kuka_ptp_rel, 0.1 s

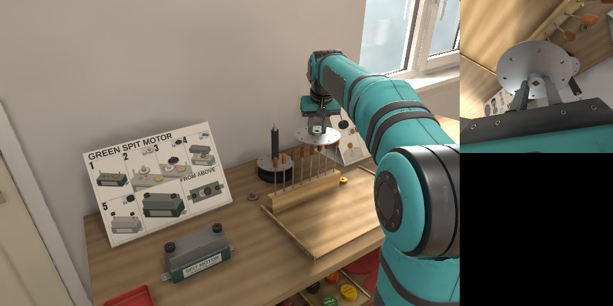R joints 23 -4 95 0 71 0, 636 -240 254, 28 -12 -95, 39 92 0, 31. Base. Camera -115 296 651, 85 -27 -46, -34 -94 -8

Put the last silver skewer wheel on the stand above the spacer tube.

PTP_REL {A1 -1.22, A2 1.93, A3 -2.47, A4 -0.49, A5 0.70, A6 1.80}
GRIP(21.3)
